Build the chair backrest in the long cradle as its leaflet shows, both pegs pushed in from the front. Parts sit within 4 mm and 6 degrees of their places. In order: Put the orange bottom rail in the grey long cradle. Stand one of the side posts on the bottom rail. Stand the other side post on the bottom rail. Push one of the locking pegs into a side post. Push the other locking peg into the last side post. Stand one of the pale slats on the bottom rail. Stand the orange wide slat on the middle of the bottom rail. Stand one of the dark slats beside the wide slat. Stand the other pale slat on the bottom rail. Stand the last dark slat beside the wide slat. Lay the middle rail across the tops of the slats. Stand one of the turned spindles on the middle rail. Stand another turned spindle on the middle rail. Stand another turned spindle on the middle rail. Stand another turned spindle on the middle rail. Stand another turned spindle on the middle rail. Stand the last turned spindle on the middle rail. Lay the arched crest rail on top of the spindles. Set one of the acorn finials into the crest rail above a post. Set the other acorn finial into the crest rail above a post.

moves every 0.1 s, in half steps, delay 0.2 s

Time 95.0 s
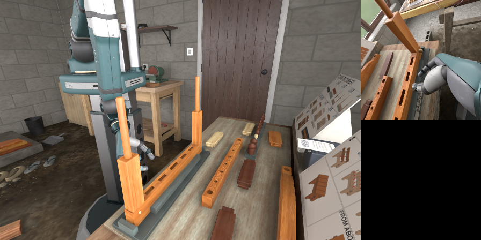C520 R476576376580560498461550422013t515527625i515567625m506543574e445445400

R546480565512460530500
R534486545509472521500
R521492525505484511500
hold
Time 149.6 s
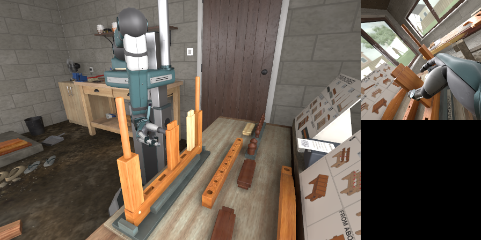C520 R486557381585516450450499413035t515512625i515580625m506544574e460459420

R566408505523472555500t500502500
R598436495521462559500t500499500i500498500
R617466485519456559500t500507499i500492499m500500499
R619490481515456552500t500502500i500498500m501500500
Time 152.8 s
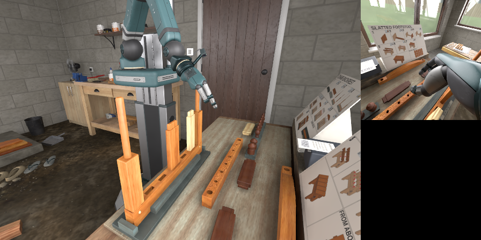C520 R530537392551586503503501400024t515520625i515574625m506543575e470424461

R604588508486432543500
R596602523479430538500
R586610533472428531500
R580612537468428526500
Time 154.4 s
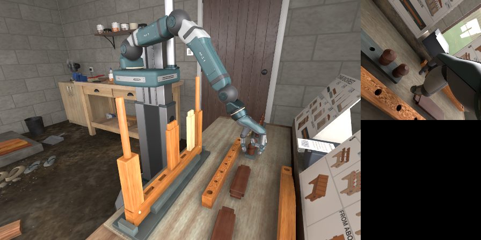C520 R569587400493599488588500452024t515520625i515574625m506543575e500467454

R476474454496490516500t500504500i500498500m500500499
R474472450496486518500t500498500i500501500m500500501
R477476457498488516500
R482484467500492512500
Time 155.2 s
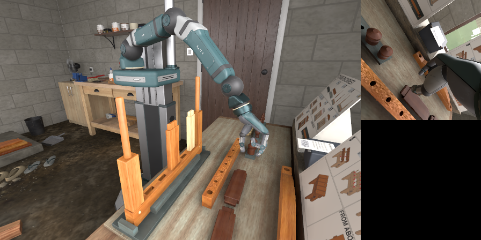C520 R562580387479596484591513461022t515521625i515572625m506543574e496467449

B499500500
B490500500
B475500500
B461500500
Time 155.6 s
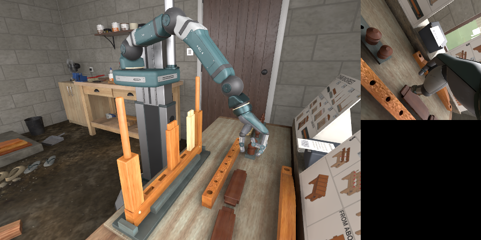C520 R562580388479597484591513461022t515521625i515572625m506543574e497467450

B455500500
B459500500
B472500499
hold
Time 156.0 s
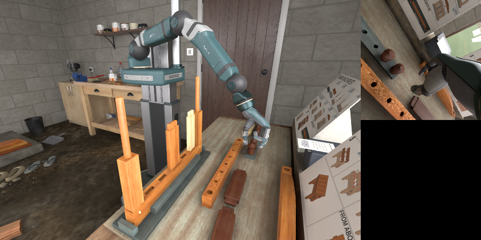C520 R571579404479596484591513461022t515521625i515572625m506543574e506467465

hold
hold
hold
hold
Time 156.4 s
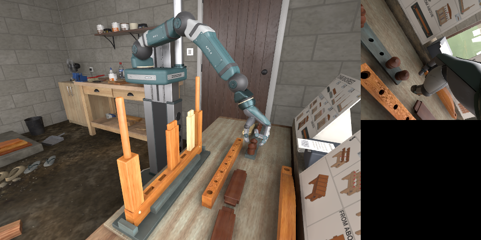C520 R572580405479597484591513461022t515521625i515572625m506543574e507467467

hold
hold
R484502482497504496500
R466506463491508491500
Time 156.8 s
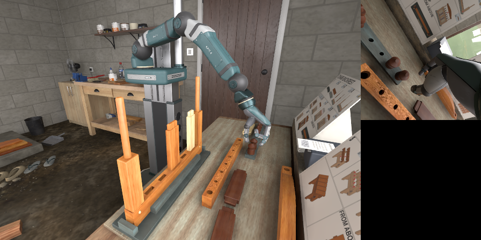C520 R572580405479596484591513461022t515521625i515572625m506543574e507467467

R452512447487512488500
R451518443488512486500
R465528459491510491500
R483534480495504495500
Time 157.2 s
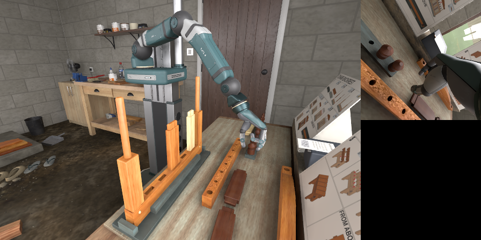C520 R564582395485596478589503454022t515521625i515572625m506543574e503467463

R493522493
R496508497
R498500500
hold
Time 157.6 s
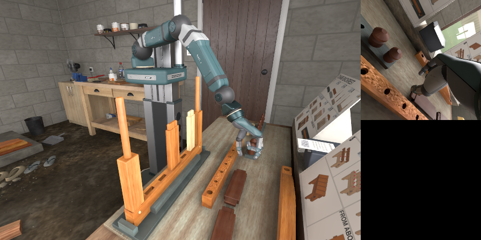C520 R562587393487596476588500452022t515521625i515572625m506543574e502471461

R503498504502500500500t500494500i500506500
R517494526508502499500t500484500i500516500
R533488553516504500500
R554482584526508501500
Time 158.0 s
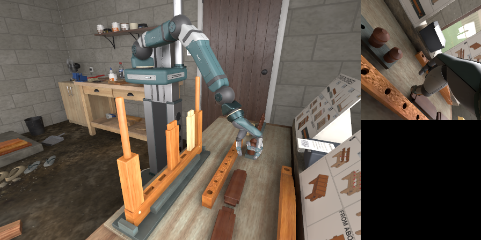C520 R563586395487597478587501451030t515516625i515578625m506543574e503470462

R569478604532510504500
R571476606532512504500
R566478599528512506500
R552484577521508507500
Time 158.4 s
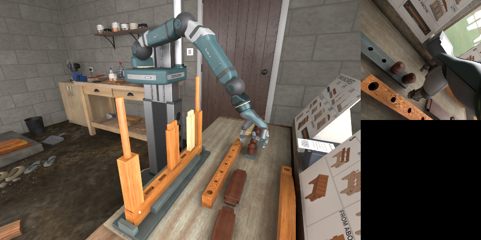C520 R576582415484599499584513447046t515505625i515588625m506543574e509466470

R537490555513506506500
R518494531508504503500
R507496511
hold
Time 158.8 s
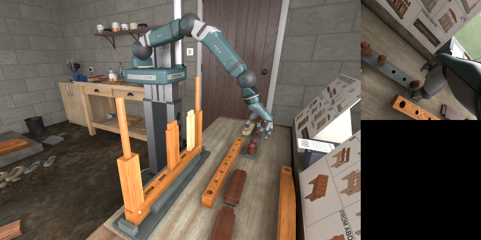C520 R584580428480597511580523445046t515505624i515588625m506543574e513466475

hold
hold
B506500500
B515500500
B527500500
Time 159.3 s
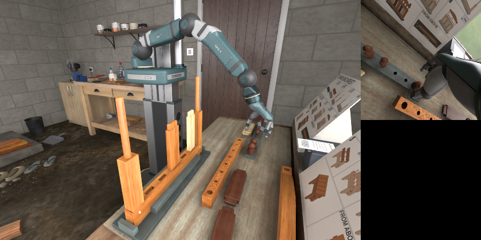C520 R584580428480597512580523445046t515505624i515588625m506543574e513466475

B538500501
B547500501
B554500501
B561500501
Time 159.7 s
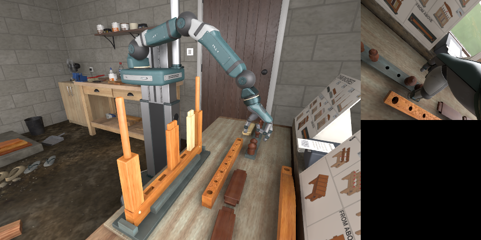C520 R578580417480597511580523445046t515505624i515588625m506543574e506466462

B565500501
B568500501
B568500501
B567500501
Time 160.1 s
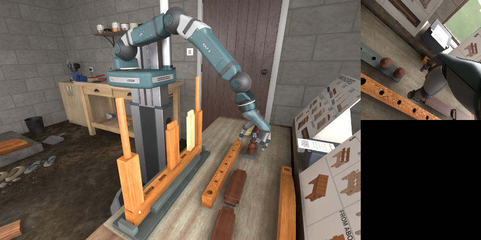C520 R565580395480597512580523445046t515505624i515588625m506543574e492466439

B563500501
B558500501
B551500501
B542500501
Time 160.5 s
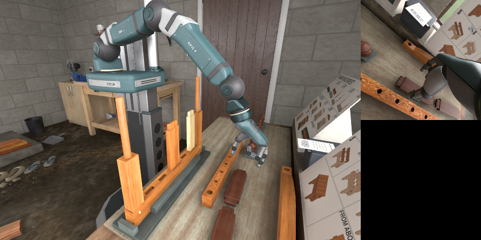C520 R551580371480597512581523445046t515505624i515588625m506543574e479466415

B533500501
B522500500
B511500500
hold
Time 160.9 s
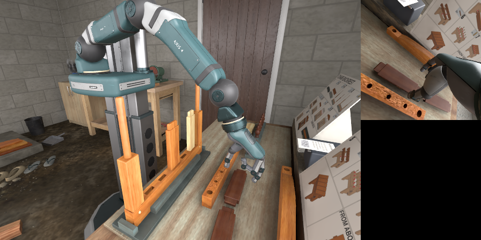C520 R543580356480597512581523446046t515505624i515588625m506543574e471466403

hold
hold
hold
hold
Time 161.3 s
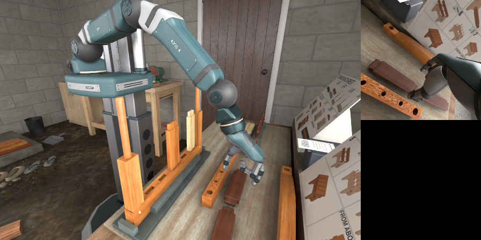C520 R542580356480597511581523446046t515505624i515588625m506543574e471466402

hold
R511500524499498496500
R524502548495496489500
R541504576492494483500
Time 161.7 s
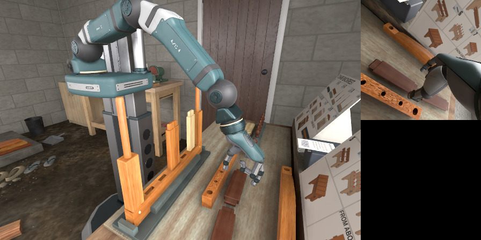C520 R542580356481597511581522446046t515505624i515588625m506543574e471466403

R550508593493492477500
R550510593493492477500
R542516582495492479500
R529526556498494486500
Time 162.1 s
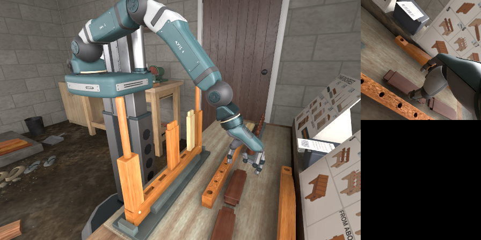C520 R552581372494600506586508449046t515505624i515588625m506543574e476463411

R516530530
R506520513500498498500
R501508504
R500500502
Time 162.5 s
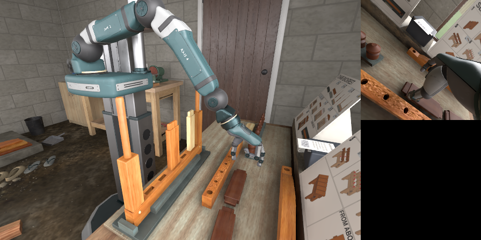C520 R557586382501600504588501452046t515505624i515588625m506543574e478466415

hold
hold
hold
R502522500
R502546498
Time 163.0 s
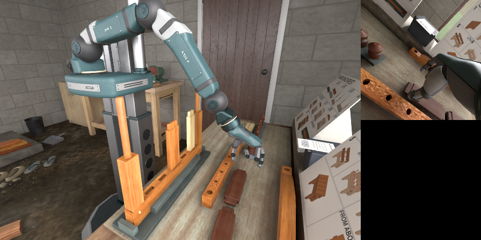C520 R557587382502600504588500452046t515505624i515588625m506543574e478466415

R502556498
R500546498500502498500
R500526500
hold
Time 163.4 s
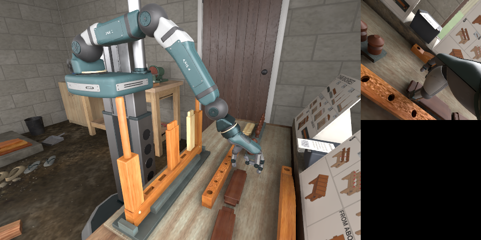C520 R558595382502600504588500452046t515505625i515588625m506543574e480475414

hold
Rt500504500i500494500
hold
Rt500504500i500494500
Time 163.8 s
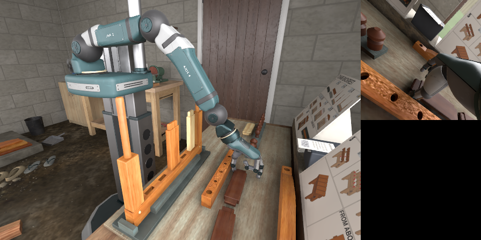C520 R558598382502600504587500451045t515506625i515587625m506543574e480476414

Rt500504500i500495500
Ri500495500
Rt500503500i500495500
Rt500503500i500495500
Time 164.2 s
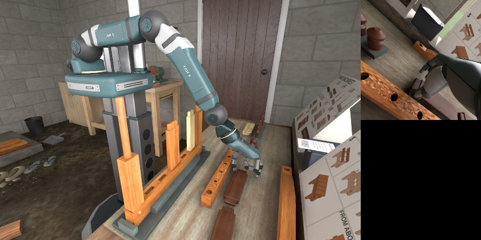C520 R558598382502600504587500451036t515511625i515580625m506543574e480476414

Rt500504500i500495500
Rt500504500i500496500
Rt500504500i500496500
Rt500504500i499496500
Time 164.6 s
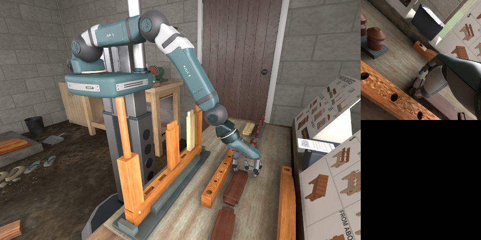C520 R558598382502600504587500451030t515514625i516574625m506543574e480476414

Rt500505500i499496500
Rt500505500i500496500
Rt500505500i500495500
Rt500505500i500495500
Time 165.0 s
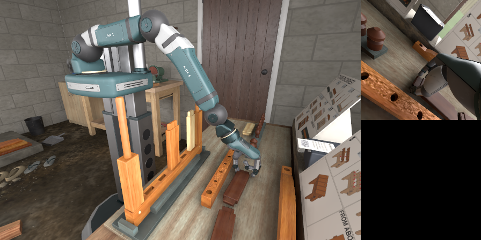C520 R558598382502600504587500451023t515519625i515570625m506543574e480476414

Rt500505500i500495500
Rt500501500i500499500
Rt500506499i501494499m500500499
Rt501512497i502488496m500500497
Rt501516496i502484495
Rm500500497
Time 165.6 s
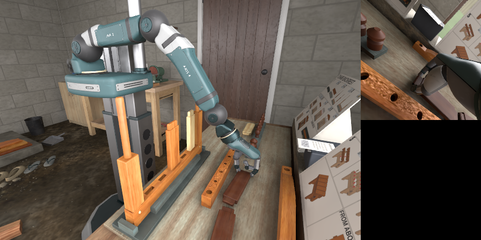C520 R558598382502600504587500451018t515523625i515566626m506543574e480476414

R498500502t501517496i502485496m500500497
Rm500500497
R498500502m500500497
R498500502
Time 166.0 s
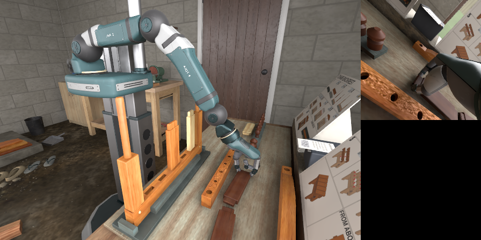C520 R558598382502600504587500451016t515524624i515565625m507544570e480476414

R498500502m500500497
R498500502
hold
Ri503484495m500500497
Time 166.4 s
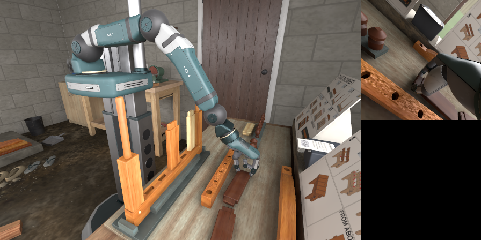C520 R557598382503600504587500451016t515524624i515565625m507544567e480476414

R498500500
hold
Rm500501499
hold
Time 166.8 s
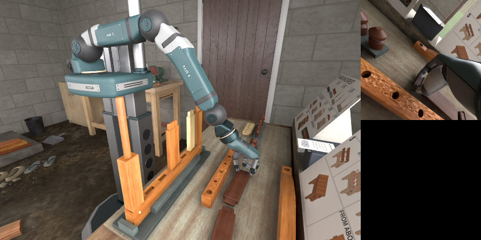C520 R557598382503600504587500451016t515524624i516565625m507544563e480475414

R500494500
R500468502
R498438500
R495416493
R490410485498500502500
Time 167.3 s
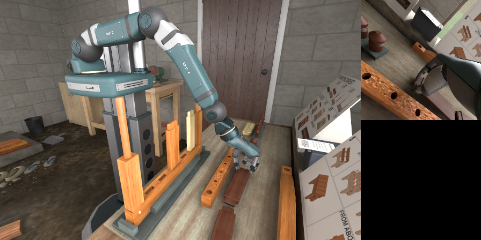C520 R557591382503600504587500451017t515524624i516565625m507545563e479470414

R488422480
R488442482498500502500
R493468489
hold
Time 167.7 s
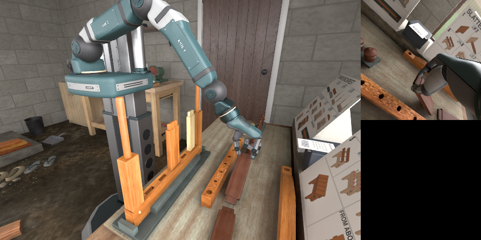C520 R555575379502600502587499451016t515524624i516565625m507545563e475457415

hold
hold
R498470500t503519495i502482494
R494440497t504523493i503478492
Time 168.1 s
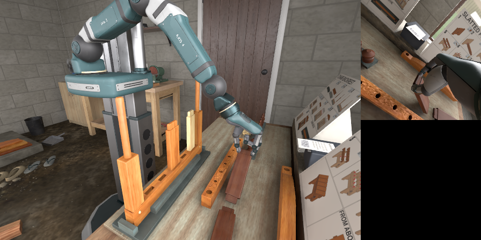C520 R554574378502600502587500451016t515524624i516565625m507545563e474456415

R481420479501508496500t503524493
R459420458501516492500i503477492
R434428431502528486500
R417440410502536482500
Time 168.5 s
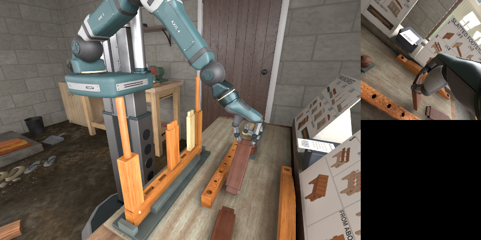C520 R550559374505600502584497446016t516524624i515565625m507545563e468445415

R408446401503538480500
R406448401503540480500
R404448401501540478500
R404446401499538478500
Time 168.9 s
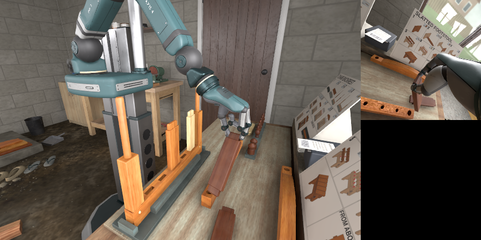C520 R533547355520598501565487425016t516524624i515565625m507545563e455434410

R404446401499538480500
R406448401499538478500
R406448401499538478500
R404448401497536477500
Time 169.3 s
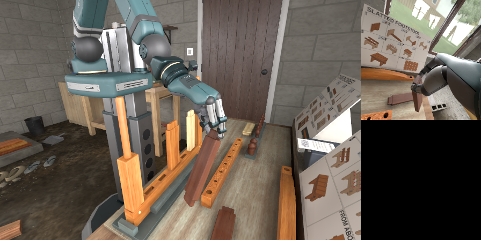C520 R514536334536593493539478410016t516524624i515565625m507545563e443428406

R404448401495536477500
R406448403495534477500
R411452410495532479500
R420458417494528481500
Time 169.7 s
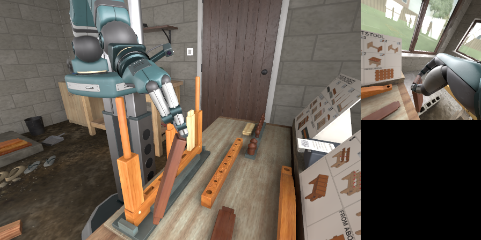C520 R496524313548586480510472404016t516524624i515565625m507545563e433425402

R438466435496520485500t500524493
R457476456497514492500
R477488479497508496500
R489496492
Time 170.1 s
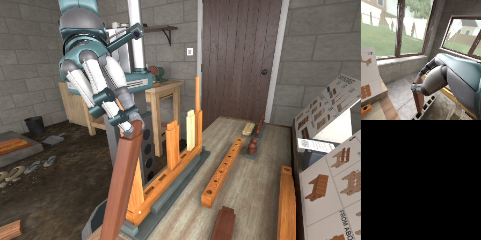C520 R483517299553579470492470405016t515524624i515565625m507545563e428425400

hold
hold
R471506488495508491500
R447514477488516482500
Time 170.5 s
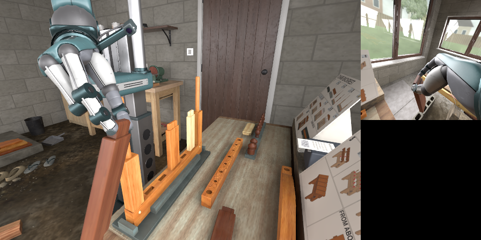C520 R482516298553579469490469405016t515524624i515565625m507545563e427425399

R441516474486516480500
R448512479488514484500
R469506488493508491500
hold
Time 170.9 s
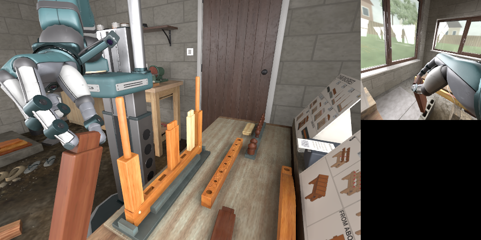C520 R471519293559568457476463410016t515524624i515565625m507545563e425428394

R496500499
hold
hold
hold
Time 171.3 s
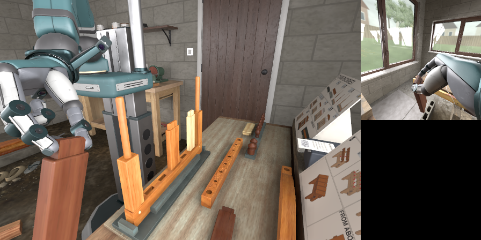C520 R470519292559567455475463411016t515524624i515565625m507545563e424428394

B497500500
B489500500
B476500500
B464500500
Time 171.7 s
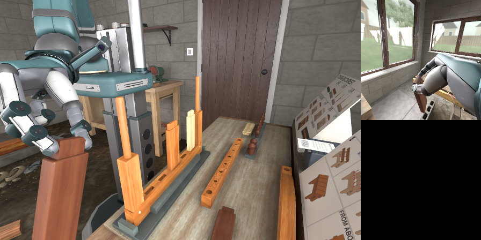C520 R470519293559567456475463411016t515524624i515565625m507545563e425428395

B453500499
B445500499
Rt503524493 B439500499
B435500499
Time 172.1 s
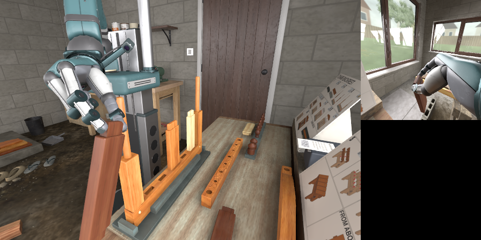C520 R480519310559567455475463411016t515524624i515565625m507545563e435428412

B434500499
B435500499
B440500499
B446500499
